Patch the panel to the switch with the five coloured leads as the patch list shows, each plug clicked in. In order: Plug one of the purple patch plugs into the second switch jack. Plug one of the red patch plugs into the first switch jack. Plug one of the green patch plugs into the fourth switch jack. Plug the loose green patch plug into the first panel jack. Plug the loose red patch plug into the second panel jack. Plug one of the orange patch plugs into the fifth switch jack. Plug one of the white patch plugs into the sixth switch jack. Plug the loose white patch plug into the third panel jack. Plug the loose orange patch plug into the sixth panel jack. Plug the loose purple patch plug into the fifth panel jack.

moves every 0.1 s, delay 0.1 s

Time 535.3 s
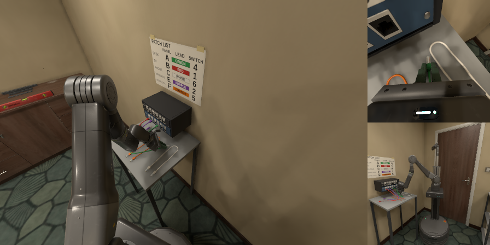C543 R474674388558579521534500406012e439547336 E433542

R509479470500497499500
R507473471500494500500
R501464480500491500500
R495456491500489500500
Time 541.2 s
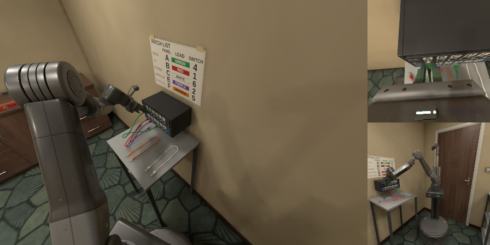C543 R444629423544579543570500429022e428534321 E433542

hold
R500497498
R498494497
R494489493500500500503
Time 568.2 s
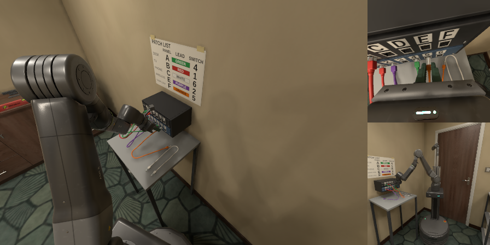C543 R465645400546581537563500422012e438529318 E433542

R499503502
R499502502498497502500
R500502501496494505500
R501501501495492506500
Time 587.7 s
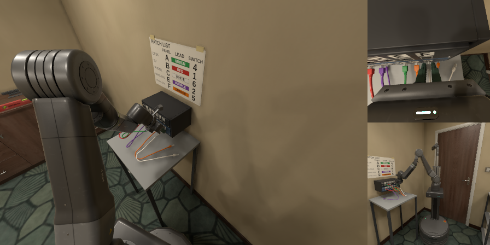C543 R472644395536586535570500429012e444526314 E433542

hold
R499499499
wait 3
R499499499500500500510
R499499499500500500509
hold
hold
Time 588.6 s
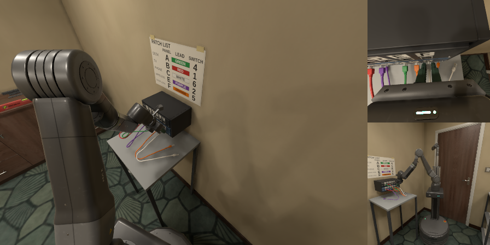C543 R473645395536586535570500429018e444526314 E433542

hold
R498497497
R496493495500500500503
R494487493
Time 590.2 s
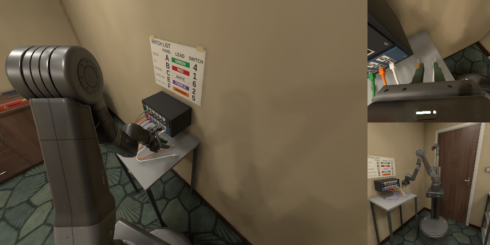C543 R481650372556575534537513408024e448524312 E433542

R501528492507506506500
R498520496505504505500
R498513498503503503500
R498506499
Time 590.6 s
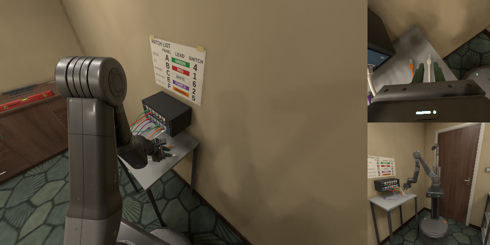C543 R483662368554576537527526407024e454531321 E433542

R499501499501500501500
hold
R500499499500500500500
hold
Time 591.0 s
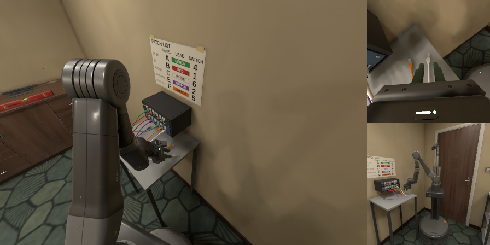C543 R482664368553576537525528407024e455532322 E433542

hold
R501502501
R503505503500501500497
R507510505500502500500
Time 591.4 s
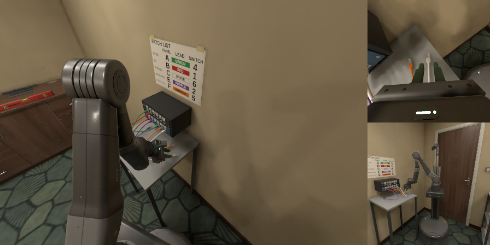C543 R483664368554576537525527407024e455532322 E433542

R509513507500502500500
R509513508
R508512507501501500500
R507510504
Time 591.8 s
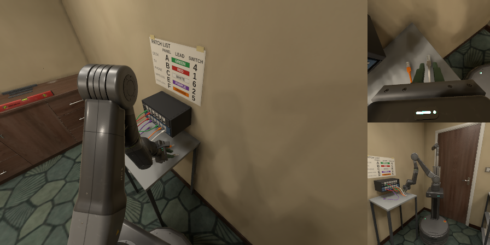C543 R486669371554576536523527407021e458537327 E433542

R505507502500501500500
R502504501
R500502500
R500501500
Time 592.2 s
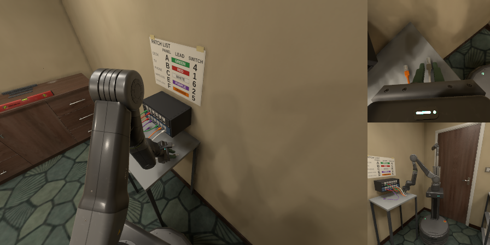C543 R488673373555576535522527406021e460541330 E433542

hold
hold
R500499499500500500497
R500499499500500500496
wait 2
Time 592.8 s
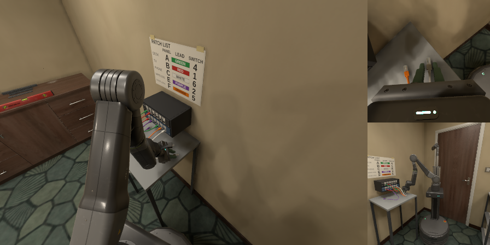C543 R489673373555576535522527406021e461541330 E433542

hold
R499499499500500500497
hold
hold
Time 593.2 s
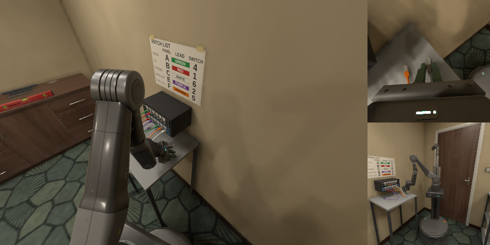C543 R489673373555576535522527406015e460541330 E433542

R500500499500500499500
R500501499496500498500
R500501500491500497500
R499501500488500497500
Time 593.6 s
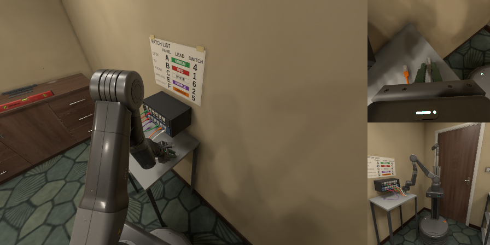C543 R489674373556576533522525406015e459541331 E433542

R499501500486500497500
R499502500487500497500
R499502499490500497500
R499502498494500498500
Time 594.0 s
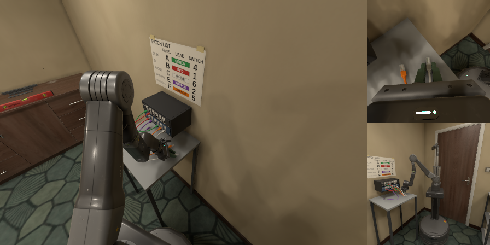C543 R489674374559579518523505403015e452543333 E433542

R500502499498500499497
R500502499500500500496
R500502499500500500509
hold
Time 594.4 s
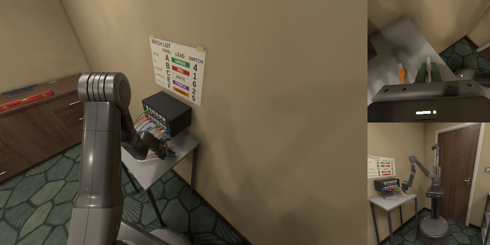C543 R489675374560579514523500403014e450544334 E433542

R500502498500500500497
hold
hold
R500502499500500501509
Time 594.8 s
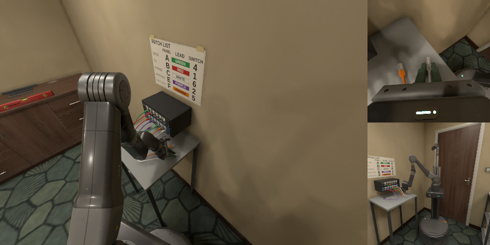C543 R489675374561578514523500403014e450544334 E433542

hold
R500502499500500500509
hold
hold
R500502499500500501490
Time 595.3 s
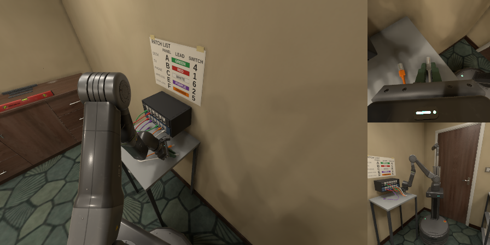C543 R489675374561578514523500403013e450544334 E433542

R500501498
R498497496500499500500
R495489493500497500500
R490476491500494500500
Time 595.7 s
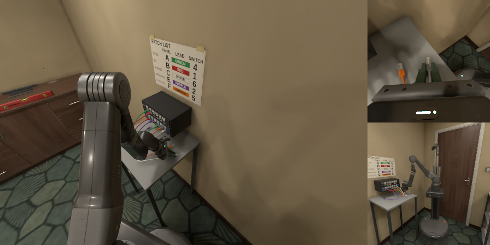C543 R488674372560579515524500403012e449542332 E433542

R486466489500492500500
R484458493501489500500
R484453499501487500500
R486450505500487499500
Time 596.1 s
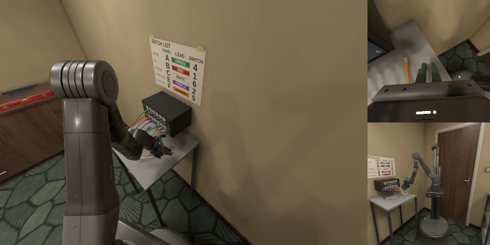C543 R483661370558579522535500407012e447531321 E433542

R486450510500487499500
R484456516500488500500
R482465520500490499500
R478477525501493498500
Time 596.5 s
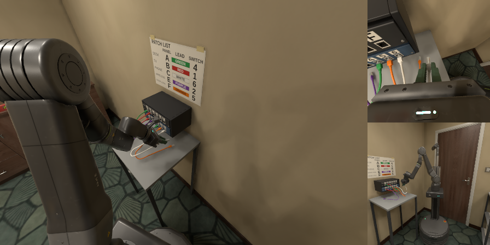C543 R476640374553578533553500415012e444519304 E433542

R475486529502496498500
R473491532502497498500
R473493532502498497500
R473493532503498497500
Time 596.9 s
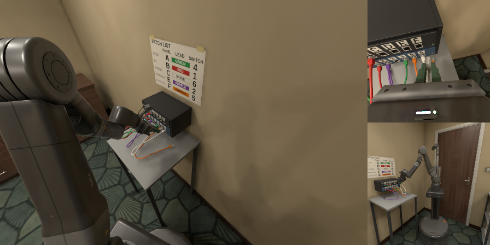C543 R466633387552576539560500420012e438520305 E433542

R473494532503498498500
R476494530502499498500
R481494527502499498500
R488496520
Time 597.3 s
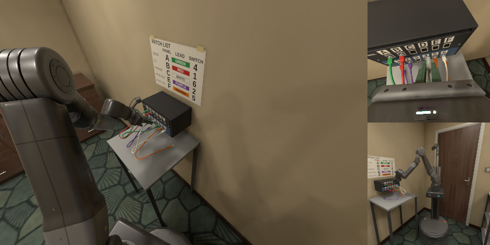C543 R455630402554573542561500421012e432525311 E433542

R495498514501499499500
R500498508
R503499504
R504499502
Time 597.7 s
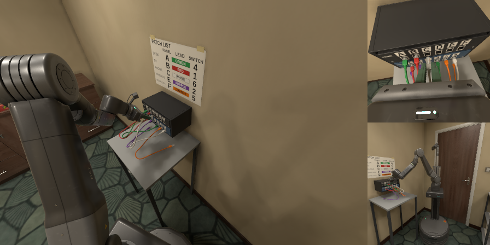C543 R452629409555571544562500422012e430528315 E433542

R504499502
R503499502
R503499502
R502500502
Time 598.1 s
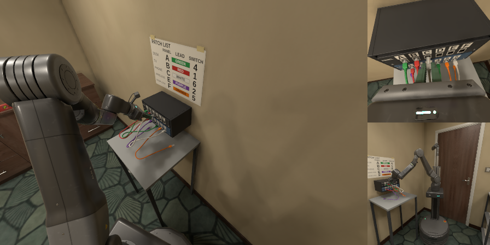C543 R453629410555571544562500422012e431529316 E433542

R501502503
R500503503
R500503503500499501500
R502501502499497503500
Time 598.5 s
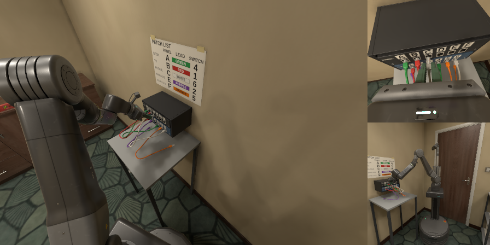C543 R453630411555571543562500422012e431529317 E433542

R503499501497495504500
R504498501496493504500
R505497501497493504500
R506496501
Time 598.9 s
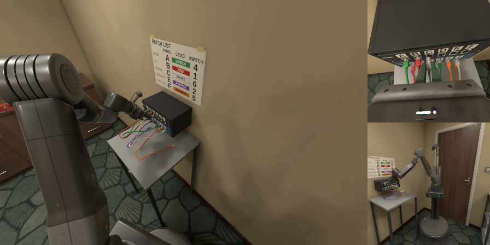C543 R453630411547577543568500427012e432528316 E433542

R506496501500499500500
hold
R506497502
hold
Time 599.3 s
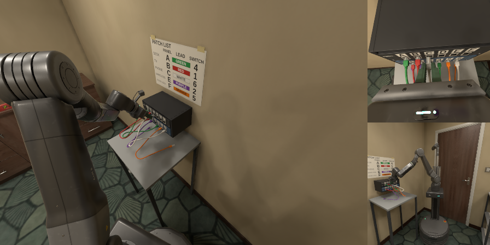C543 R453630411543579543571500429012e434527314 E433542

hold
R504498501501501499500
R501499500
R499499498502503497500
R498499496504506496500
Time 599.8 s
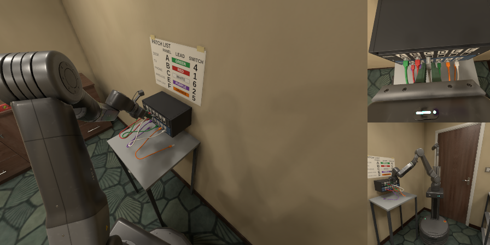C543 R453629411544579543570500429012e433527314 E433542

R498499496506507495500
R499498496506507495500
R499498497503504497500
hold
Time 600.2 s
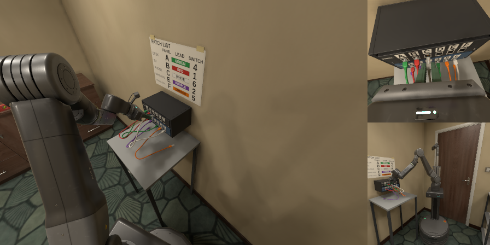C543 R452629410554572544563500422012e431528315 E433542

hold
R501499499
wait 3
R501499498
hold
hold
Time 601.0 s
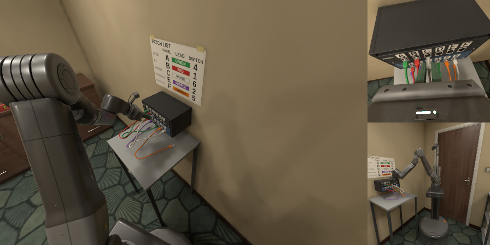C543 R452629409554572544563500422012e430528315 E433542

hold
R501499500
R502499501
R502500501
R502500501
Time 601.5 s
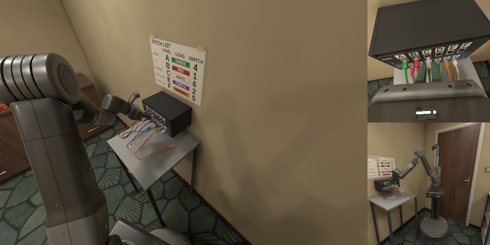C543 R453629410554572544563500422012e431528315 E433542

R501500501
R500501502
R499503502
R500503502
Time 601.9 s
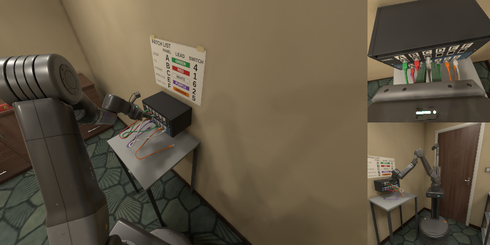C543 R453629411554572544563500422012e431529316 E433542

R501501501499498502500
R502498500497495504500
R503497500496493505500
R504496499496493504500
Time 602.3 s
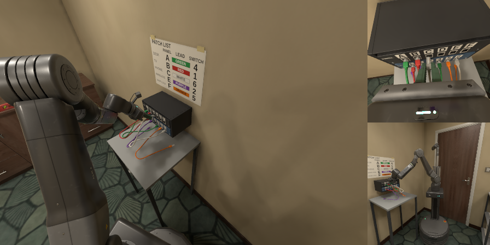C543 R453630411549576543567500425012e432528315 E433542

R505496500498496502500
R505496500
hold
hold
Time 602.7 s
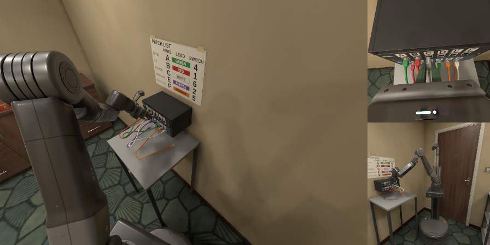C543 R454629411543579543571500429012e434527314 E433542

hold
R504498501
hold
R503498500
hold
R503499499
R502500500
R501499501
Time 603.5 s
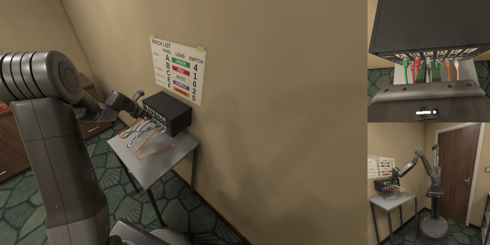C543 R453629411544579544571500429012e434526314 E433542

R501499500
R501498500
hold
hold
R502498499
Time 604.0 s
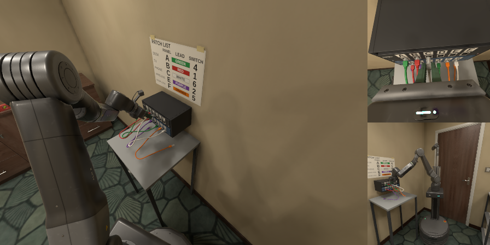C543 R453629411544579543570500429012e433527314 E433542

hold
R502500498
hold
R501501499
